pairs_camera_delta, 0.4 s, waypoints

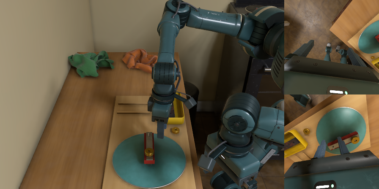R 63 113 970, 0 83 56, -24 55 -80, 38. L 185 206 685, 1 82 57, -44 -51 74, 110. Base. Camera 752, -1 -82 -57

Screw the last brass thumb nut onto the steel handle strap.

R: position x=+33 y=-21 z=+52 rotation rx=-0.3 ry=-38.1 rz=-26.2 grip=+3 | L: position x=+0 y=+0 z=+0 | base forward=+0 left=+0 turn_left=+0.0
